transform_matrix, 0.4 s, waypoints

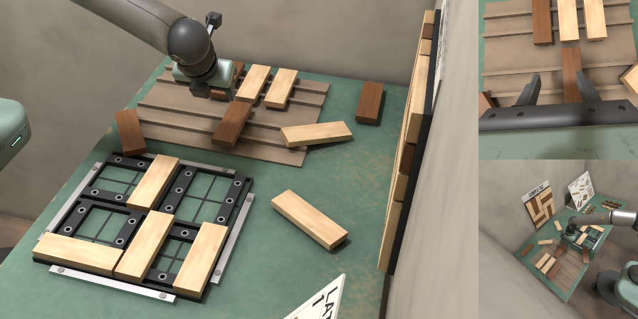R 609 188 105, 0 59 -81, 100 0 0, 57. Camera 954 -769 765, -23 74 -64, 96 29 -1
matrix: -0.001 1.000 -0.001 0.609 0.811 0.001 0.585 0.188 0.585 0.000 -0.811 0.105; gripper: 0.057

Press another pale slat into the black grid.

matrix: 0.006 1.000 0.004 0.640 0.803 -0.007 0.596 0.319 0.596 -0.001 -0.803 0.091
